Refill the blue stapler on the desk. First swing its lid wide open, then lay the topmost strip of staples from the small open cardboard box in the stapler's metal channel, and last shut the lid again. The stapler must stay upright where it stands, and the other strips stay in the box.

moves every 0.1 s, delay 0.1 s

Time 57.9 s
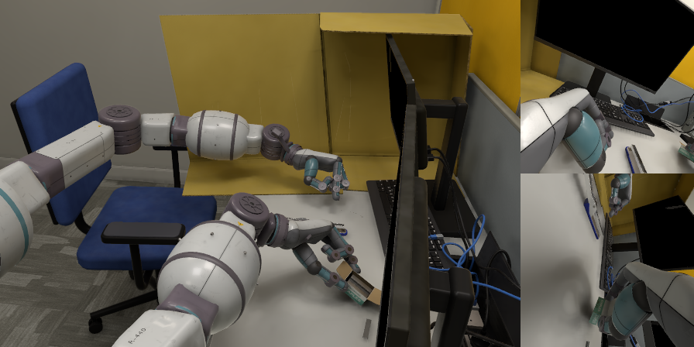C527 R546650436570559460558487581018t521532653i523585655m509556579e455613329 L551651519521552417403518486000t529446600i526441653m508446593e402620556

R497503500495490497500 L500500500
R498504501494490497500
R498505501494490497500
R498504500494490498500e498494490
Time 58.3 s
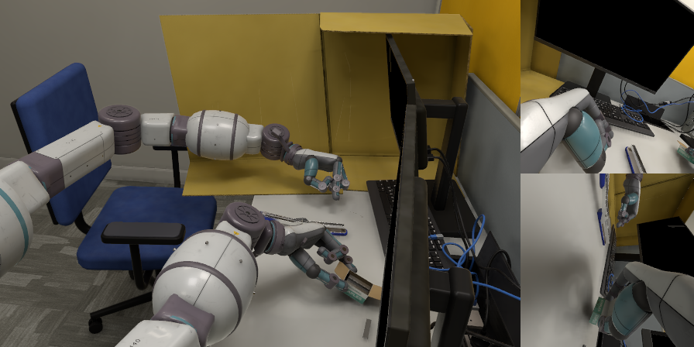C527 R545651437578553466545491589018t521532653i523585655m509556579e455612325 L551651519521552417403518486000t529446600i526441653m508446593e403620556

R498503500495490498500e498493490
R498503500495490497500
R498505500495491497500
R499504499496492498500
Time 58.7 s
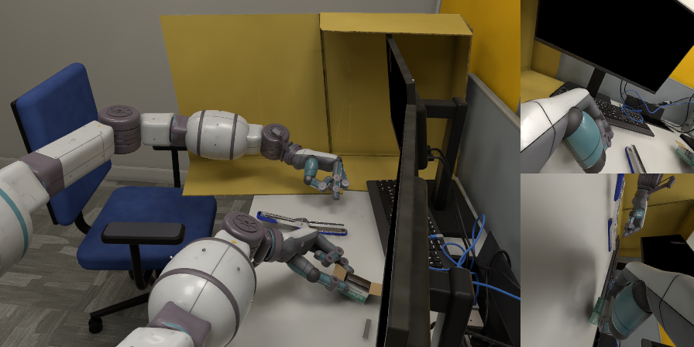C527 R545653437584547473532497595018t521532653i523585655m509556579e454610321 L551651519521552417403518486000t529446600i526441653m508446593e402620556

R499503500497494499500
R499502500497495499500
R499503501
R499504500
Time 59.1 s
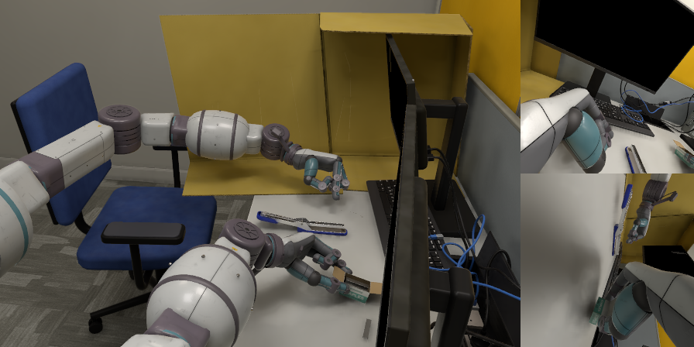C527 R544654438586545477526500597018t521532653i523585655m509556579e454610319 L551651519521552417403518486000t529446600i526441653m508446593e402620556

R498504501
R498504500
R498503501
R498504500
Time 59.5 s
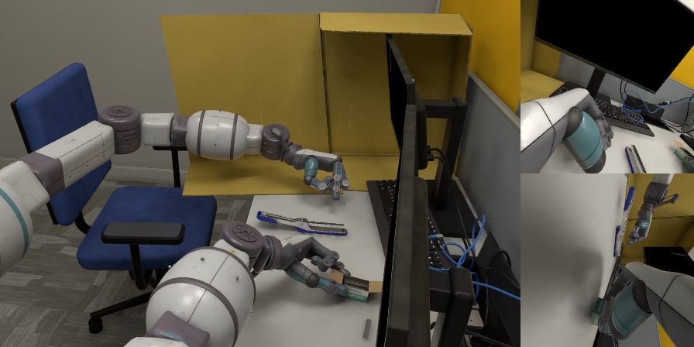C527 R543655438586545477526500597018t521532653i523585655m509556579e454611319 L551651519521552417403518486000t529446600i526441653m508446593e402620556

hold
R499503500
hold
hold
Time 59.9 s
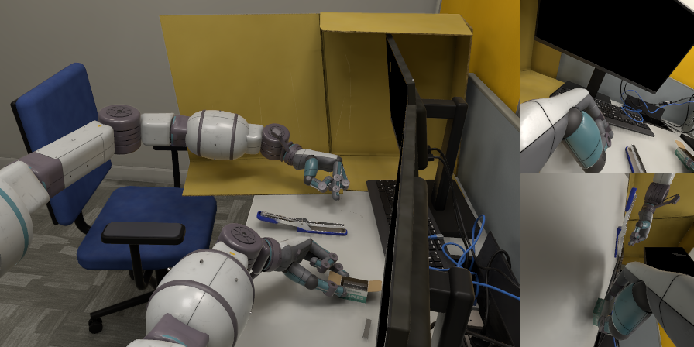C527 R543656438586545477526500596018t521532653i523585655m509556579e454612319 L551651519521552417403518486000t529446600i526441653m508446593e402620556

R500500500
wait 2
Rt501504499i501496499
Rt500499500i500499500
Ri500501500
hold
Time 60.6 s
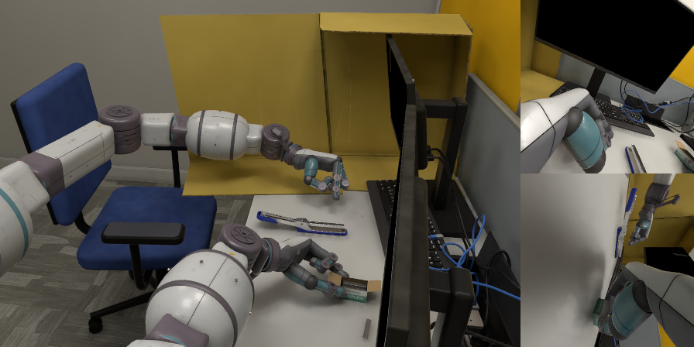C527 R543656438586545477526500596019t521531653i523585655m509556579e454612319 L551651519521552417403518486000t529446600i526441653m508446593e402620556

Rt500499500i500501500
Ri500501500
Rt500495500i499505500m500500501
Rt500493500i499507500m500499506
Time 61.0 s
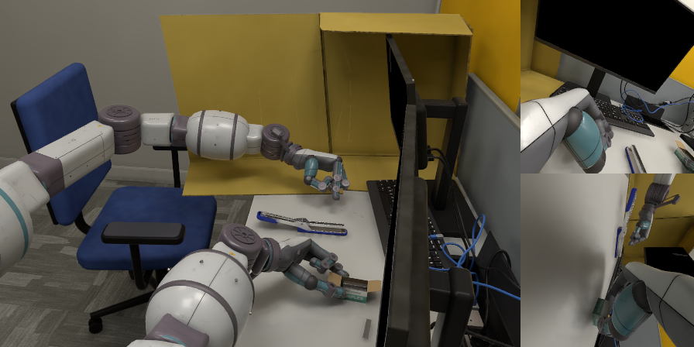C527 R543656438586545477526500596022t521529653i522588655m509556579e454612319 L551651519521552417403518486000t529446600i526441653m508446593e402620556

Ri499505500m500500507
Rm500500507
Rm499500507
Rm499499506
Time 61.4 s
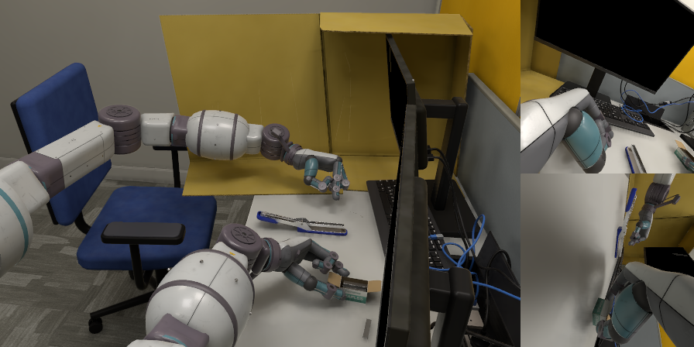C527 R543656438586545477526500596030t521523653i522593655m509555587e454612319 L551651519521552417403518486000t529446600i526441653m508446593e402620556

Rm500499505
hold
hold
R500493500501500503500
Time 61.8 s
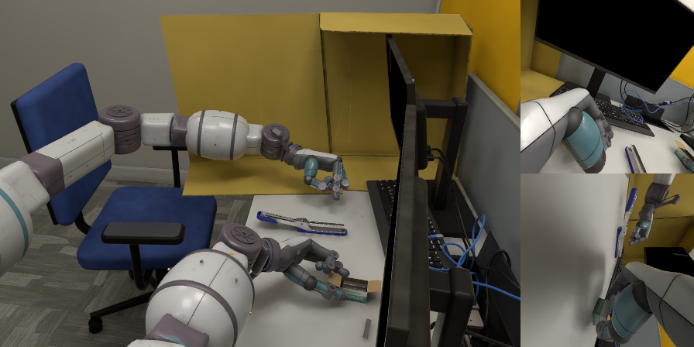C527 R543656438586545477526500596030t521523653i521593655m509554592e454612319 L551651519521552417403518486000t529446600i526441653m508446593e402620556

R500486498502499506500t500501500i500498500e498483498
R501480491503500510500t500505500i501494500
R502481483504500513500t500508500i501491500
R505484476505501515500t500511500i501490500
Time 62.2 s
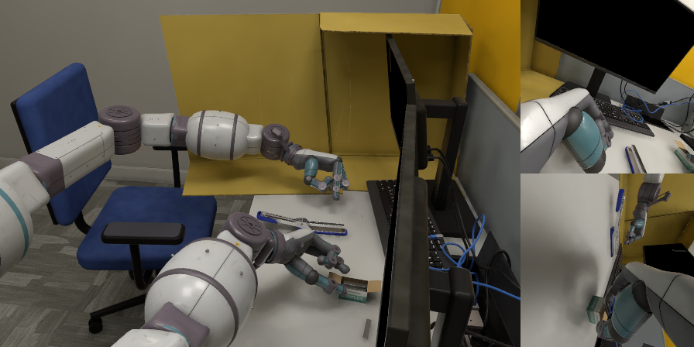C527 R543650435580556479526500597024t521527653i522588655m509554592e452604316 L551651519521552417403518486000t529446600i526441653m508446593e402620556

R509489471505501516500t500510500i501489500
R514494468506502515500t500509500i501495500
R517500467506503515500t500507500i501495500
R521506467506503515500t500502500i500496500e497503487
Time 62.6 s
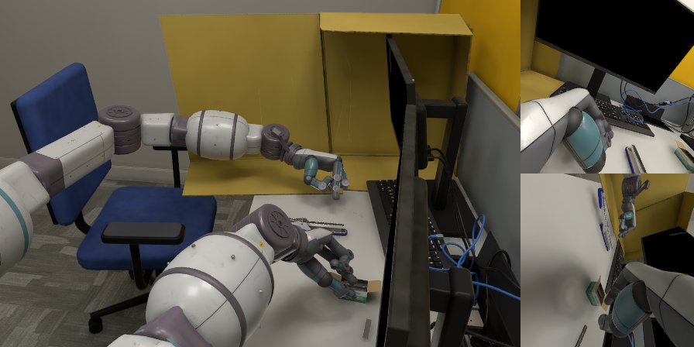C527 R547648423566573482529497596008t521538653i524579655m509554593e450602308 L551651519521552417403518486000t529446600i526441653m508446593e402620556

R523508471506503514500t500503500i500496500
R521511476505502511500t501505499i501494499m500500499
R517514481504502509500t500499500i500499500m500501500
R512515487503501506500t500501500i500497500
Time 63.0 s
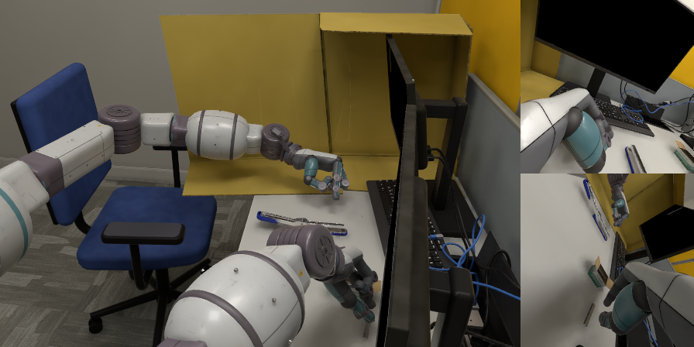C527 R555653412552584486533495594003t522541653i524574655m509554592e450606306 L551651519521552417403518486000t529446600i526441653m508446593e403620556

R508514492502501504500t499499501i499502501
R503513497
R500511500i500502500
R495507502500499499500e500500498
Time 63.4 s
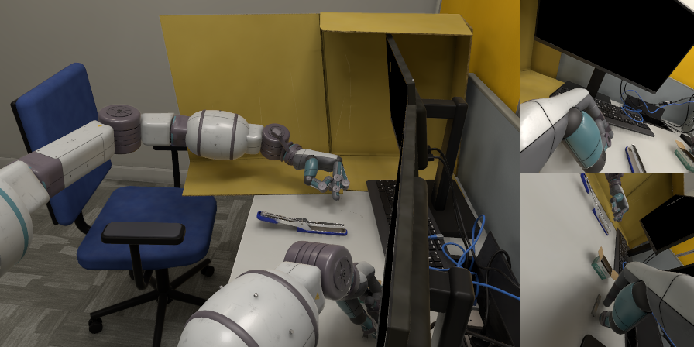C527 R556658411550586487533495594004t521541653i524575655m509555593e450610305 L551651519521552417403518486000t529446600i526441653m508446593e403620556

R492503503500497499500e498497495
R488501503500495500500
R487501503500492500500t502500500
R486501502500489500500
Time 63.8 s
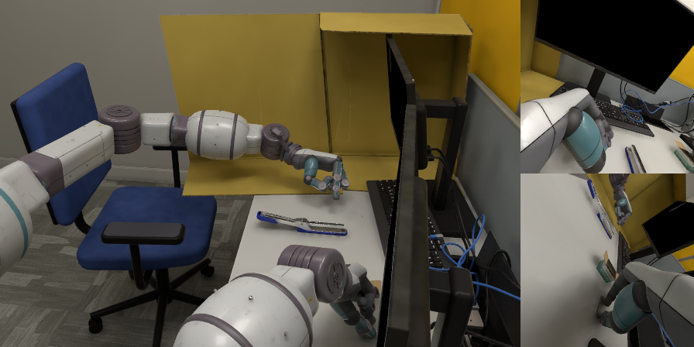C527 R551658412552585491525495597004t520541653i524575655m509555593e449610303 L551651519521552417403518486000t529446600i526441653m508446593e403620556

R486501502500487501500
R485501502500486501500t503499500
R484501502500485501500
R484501500500485500500
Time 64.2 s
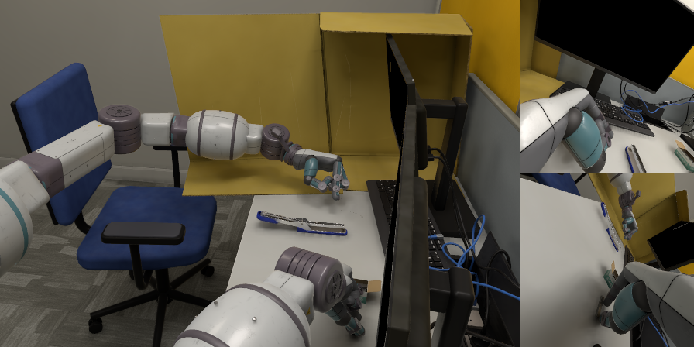C527 R546658413552585500508495600004t521541653i524575655m509555593e449615299 L551651519521552417403518486000t529446600i526441653m508446593e403620556

R484501499500485501500
R484501499500485501500t502500500e498513493
R485501498500485501500e498513494
R485501497501486501500e498514493
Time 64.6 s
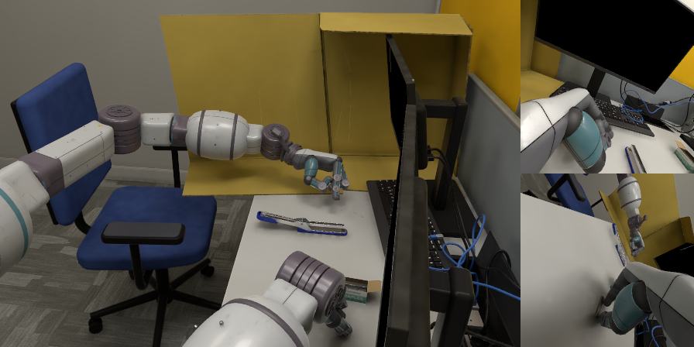C527 R539658414551585510487495599004t521541653i524575655m509555593e448620296 L551651519521552417403518486000t529446600i526441653m508446593e403620556

R485501496501486501500e498515494
R485502495500485501500e498514496
R485502496500485501500
R487501496500488501500
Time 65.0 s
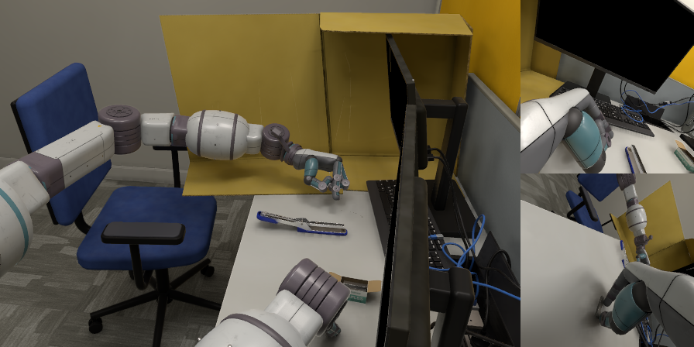C527 R532658412547585522466495594004t521541653i524575655m509555593e447626294 L551651519521552417403518486000t529446600i526441653m508446593e403620556

R490501496500490501500
R494501497500493500500
R496501498500495500500
R498496499500501501500
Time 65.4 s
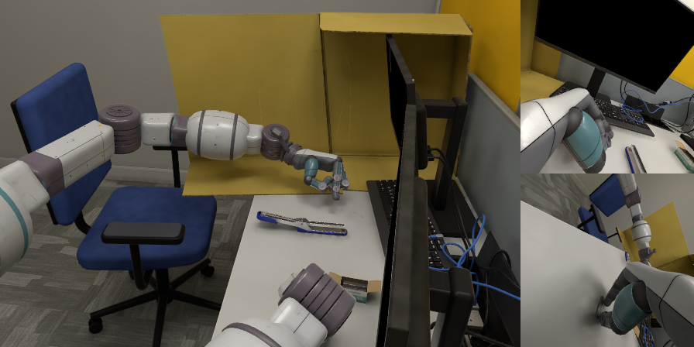C527 R530658411545585526457495590004t521541653i524575655m509555593e446629293 L551651519521552417403518486000t529446600i526441653m508446593e403620556

R500490500500507501500
R501485501500512500500e498479493
R499482501499515500500t499500500
R498481500499518500500
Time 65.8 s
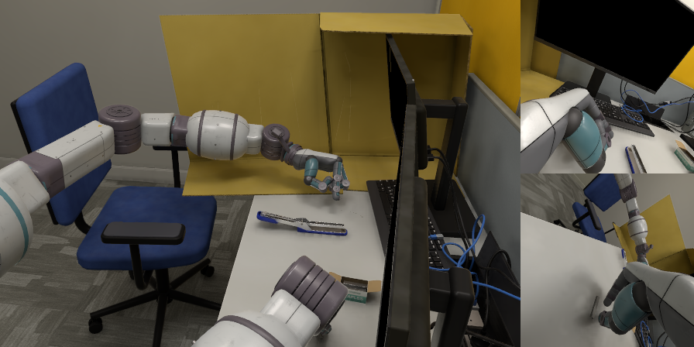C527 R530652411548586518473495596004t523540653i524575655m509555593e445622291 L551651519521552417403518486000t529446600i526441653m508446593e403620556

R497481500500519500500
R498484500501517500500
R498487500501513500500
R499491500500509500500e497481498
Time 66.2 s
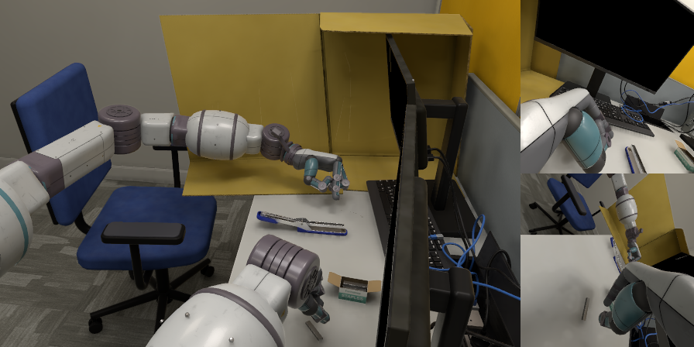C527 R529647411551586508493495600004t522540653i524575655m509555593e444611288 L551651519521552417403518486000t529446600i526441653m508446593e403620556

R499494500500506499500
hold
R499499500500501500500
hold
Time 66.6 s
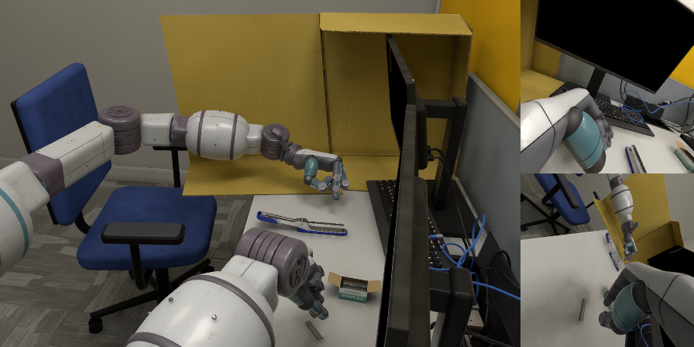C527 R529645411552586505499495600004t522540653i524575655m509555593e443608288 L551651519521552417403518486000t529446600i526441653m508446593e402620556

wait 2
Rt499499501i499503501
Rt499488503i498516503
Rt499469503i498535502
Rt500456500i499544498
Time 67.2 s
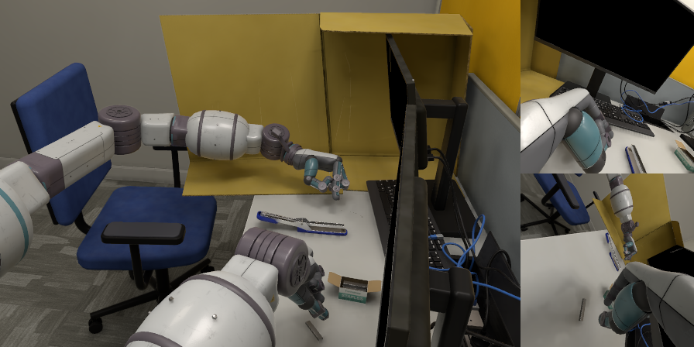C527 R529645411552586505499495600015t521534655i522585657m509555593e443607288 L551651519521552417403518486000t529446600i526441653m508446593e402620556

Rt501462497i500537495
Rt500473495i500522495
hold
hold
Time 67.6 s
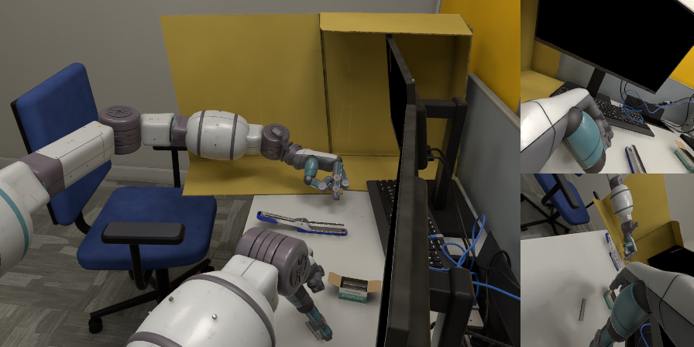C527 R529645411552586505499495600083t521489652i522629653m509555593e443607288 L551651519521552417403518486000t529446600i526441653m508446593e402620556

hold
hold
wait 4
R499502501500504500500t501508502i500491502
R498503502499510499500t501511502i500487502
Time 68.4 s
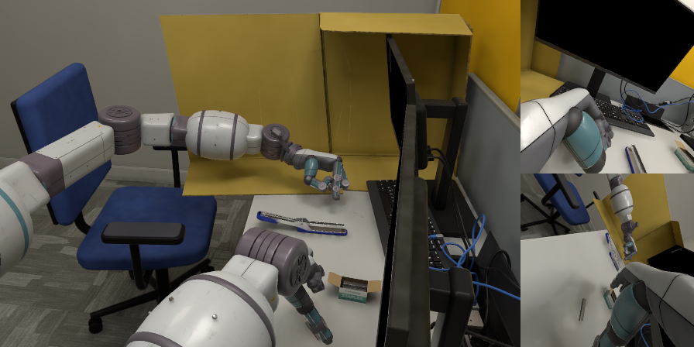C527 R529645411552586504501495600083t521488652i522628653m509555593e443607288 L551651519521552417403518486000t529446600i526441653m508446593e402620556

R497504503499515499500t501514501i500486501
R496504503499518498500t500512500i500488500e498475506
R496505502499519498500t500510500i500490500
R497505503498520498500t499510500i499490498
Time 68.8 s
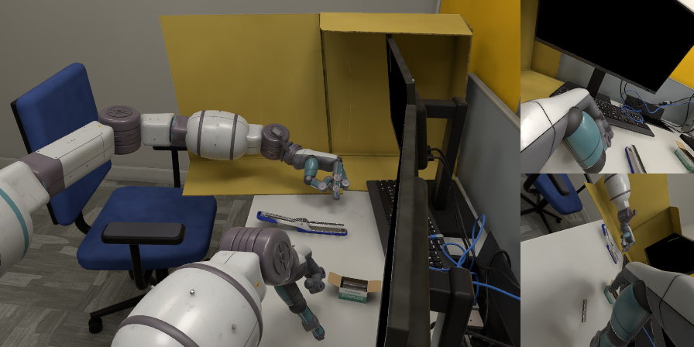C527 R528647411553585493520496598060t522503653i522612654m509555593e442599290 L551651519521552417403518486000t529446600i526441653m508446593e402620556

R497505503499520498500t500509498i500489492
R497506503499520498500t500510493i501489487e505490518
R497505503499520498500t502510486i503490483e505490519
R498504503498520498500t503510482i503491488e506489523
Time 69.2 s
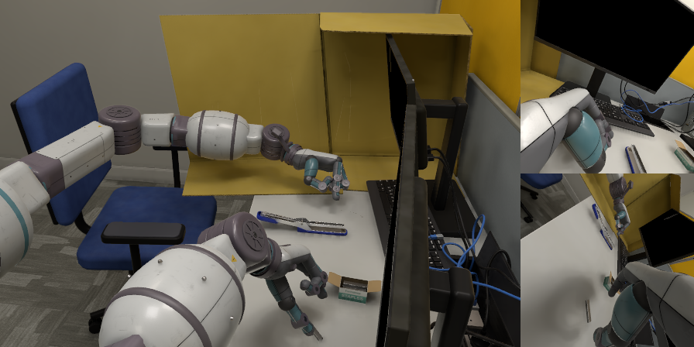C527 R526649412550583476549496587037t522517647i523595641m509555593e444594297 L551651519521552417403518486000t529446600i526441653m508446593e402620556

R498505503499520499500t502507486i502491494
R499506503499520499500t500508493i501491499
R500506503499520499500t500509498i501493500
R500506503499520499500t500510500i501495500
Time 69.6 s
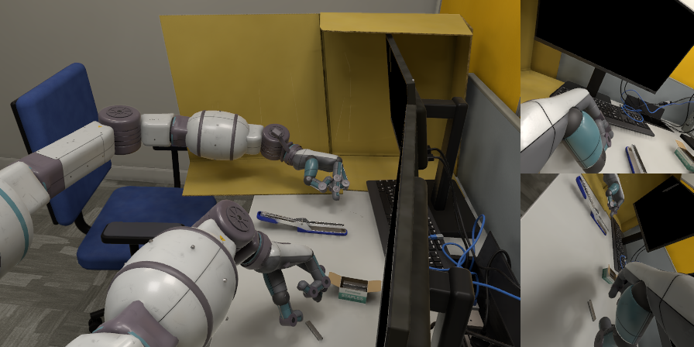C527 R526651412543582464568496573024t524526634i525585635m509555593e447593306 L552651519521552417403518486000t529446600i526441653m508446593e402620556

R501506502499520499500i500495500e506494529
R502507502499519500500t500505500i500497500
R502505502499517500500t500500499i500498500
R501505502499514500500t500501500
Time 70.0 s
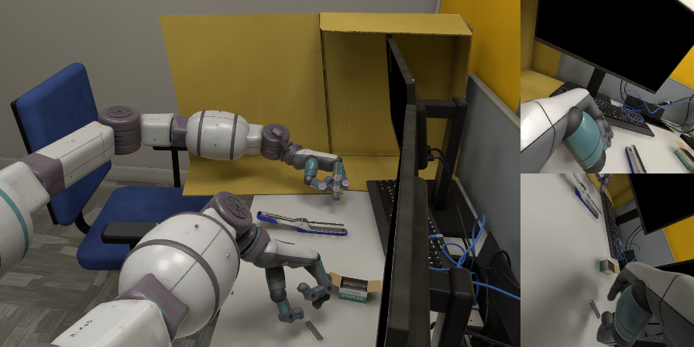C527 R526653412533582453585496552012t524535634i526580635m509555593e450592317 L551651519521552417403518486000t529446600i526441653m508446593e402620556

R501503501500510500500t500502500
R500502501500506500500t500500499i500498499
R500501500t500503498i501495498m500499497
Rt500499500i500499500m499500500
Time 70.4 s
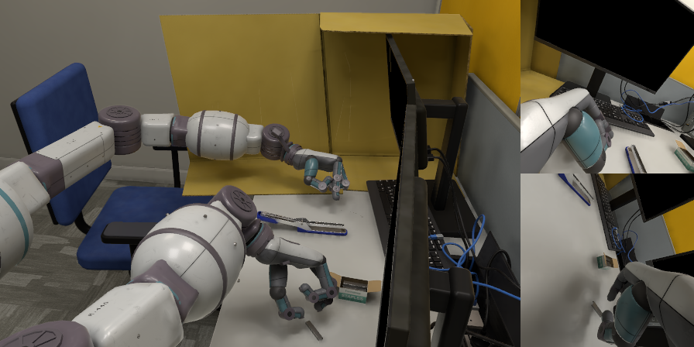C527 R526654413526582449591496541010t524536633i526578635m509555592e451592321 L551651519521552417403518486000t529446600i526441653m508446593e402620556

Rt500503500i500498500m500500499
Rt500500501i500502501m500500502
Rt500501500
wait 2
R501505500500500499500
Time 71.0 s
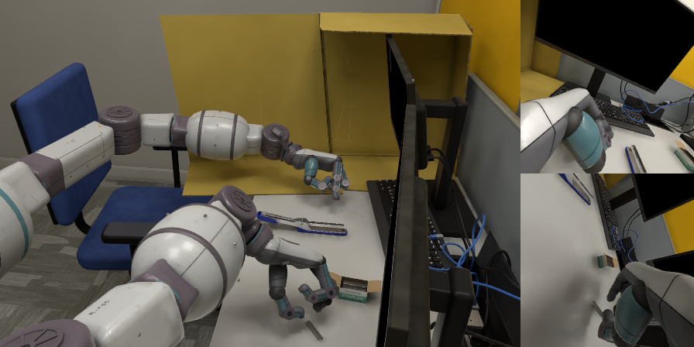C527 R526655412526582449591496541009t524537633i527578635m509554593e451592321 L551651519521552417403518486000t529446600i526441653m508446593e402620556

R502510500501500498500
R503514499501500498500
R503514499501500498500e501505499
R501514500
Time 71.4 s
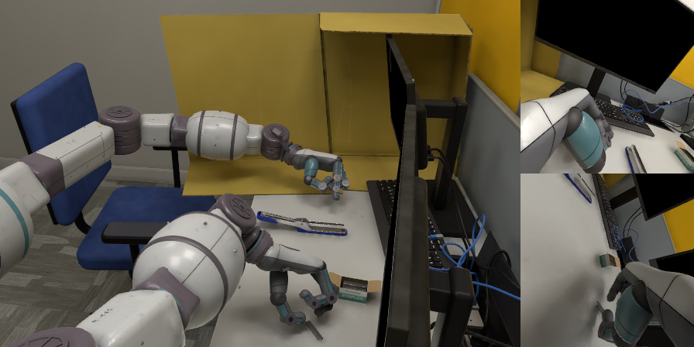C527 R527660412528582450591493541009t524537633i527578635m509554593e451595321 L551651519521552417403518486000t529446600i526441653m508446593e402620556

R500512501501500499500
R500509500
R501505499
Rt500500501
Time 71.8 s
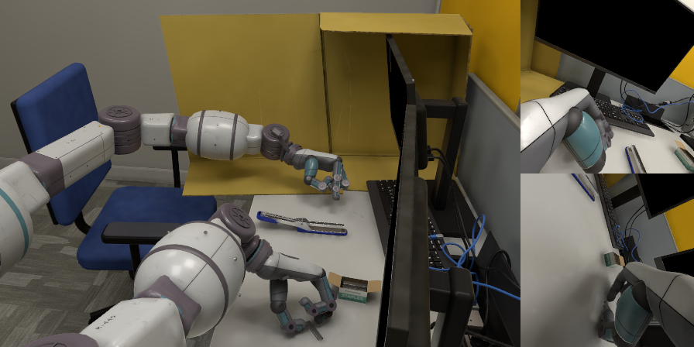C527 R527662412529582451591492541008t524538632i527578635m509554593e452597321 L551651519521552417403518486000t529446600i526441653m508446593e402620556

R501503500t500503501i500497500
Rt500504501i500496500
Ri500496501
R500503499t501503501i500496501
Rt501503500i501495500
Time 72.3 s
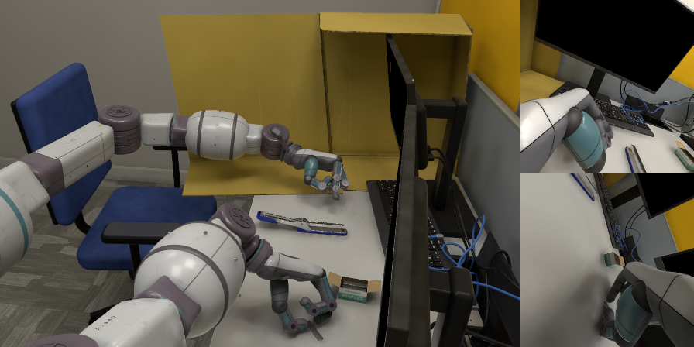C527 R527662413529582451591492541003t523541633i527575635m509554593e452597321 L551651519521552417403518486000t529446600i526441653m508446593e402620556

Rt501503500i501495500
R500504499499500500500t501503500i501495500
Rt500503500i500495500
Rt500503500
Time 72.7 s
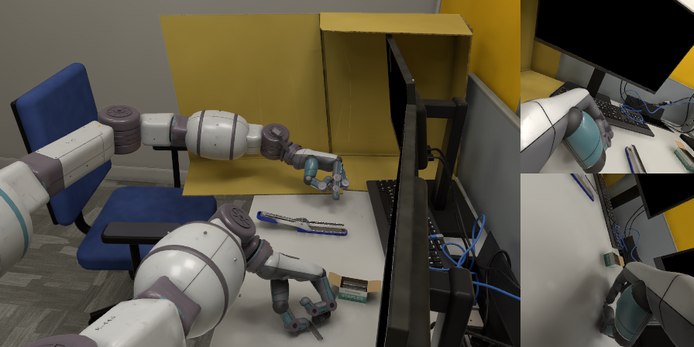C527 R527662412529582450591492541000t524545633i527571635m509554593e452597321 L551651519521552417403518486000t529446600i526441653m508446593e402620556

Rt500504500i500496501
Rt500499500i500500501
R500504499t500501498i500498499m500500499
Rt501502498i501497498m500499496
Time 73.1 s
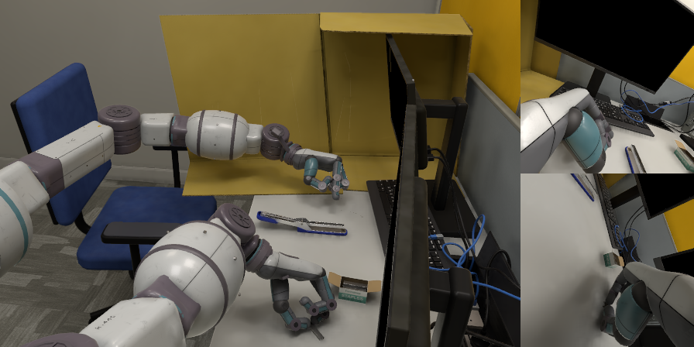C527 R527662413529582450591492541000t524546634i527570635m509554593e452597321 L551651519521552417403518486000t529446600i526441653m508446593e402620556

Rt501504499i501496499
Rt501504499m500500496
Rm500500496
Rm500500496
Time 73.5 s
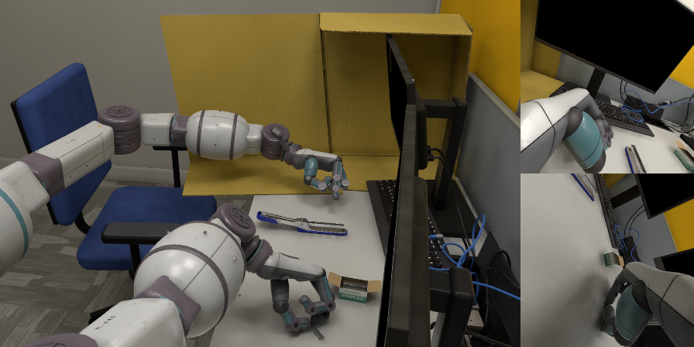C527 R527662412529582450591492541000t524546633i528570635m509554588e452597321 L551651519521552417403518486000t529446600i526441653m508446593e402620556

Rm500500496
hold
Rm500500497
R500501500
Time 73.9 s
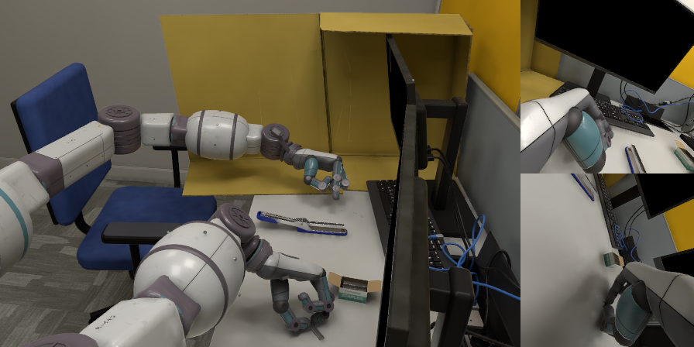C527 R527662412529582450591492541000t524546633i528570635m509554583e452597321 L551651519521552417403518486000t529446600i526441653m508446593e402620556

R500498500m500501498
R500494499
R500491499m500501499
R500489500t500502499i500498499m500500501
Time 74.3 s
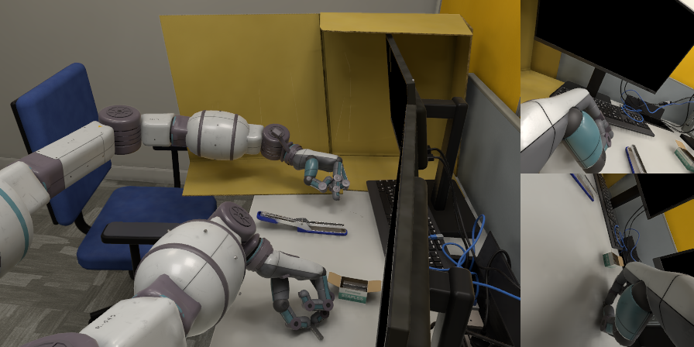C527 R527660412529582450591492541000t524546633i528569636m509555581e452596321 L551651519521552417403518486000t529446600i526441653m508446593e402620556

R500490501m500500502
R500494500m500500503
R500497500e499496500
Re499496501
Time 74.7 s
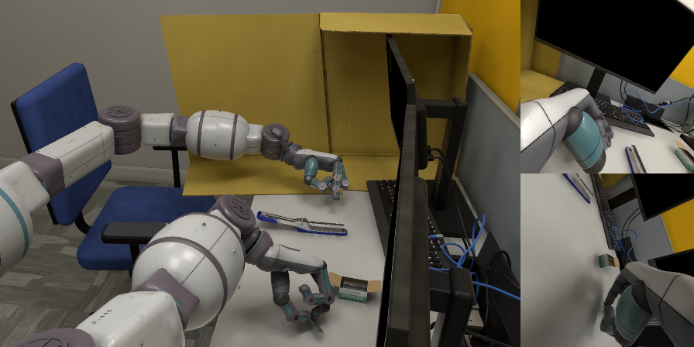C527 R527658412529582450591492541000t524546633i527569636m509555584e451594321 L551651519521552417403518486000t529446600i526441653m508446593e402620556

hold
hold
hold
hold
